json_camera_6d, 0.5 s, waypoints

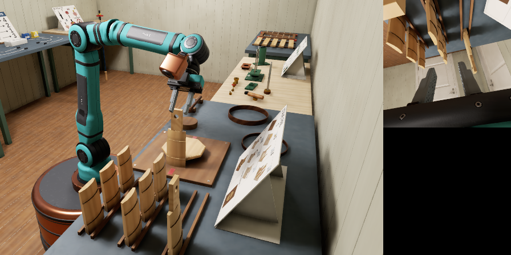R -41 -59 999, -24 93 -26, 95 16 -28, 39. Base. Camera 1489, 2 -89 -45
{"arm": {"position": [-0.041, -0.059, 0.999], "rotation": [0.215, 0.315, 0.925, 0.947, 0.164, -0.276], "gripper": 0.039}, "base": [0.000, 0.000, 0.000]}

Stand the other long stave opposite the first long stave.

{"arm": {"position": [-0.037, 0.062, 0.823], "rotation": [0.176, 0.440, 0.881, 0.949, 0.161, -0.271], "gripper": 0.039}, "base": [0.000, 0.000, 0.000]}
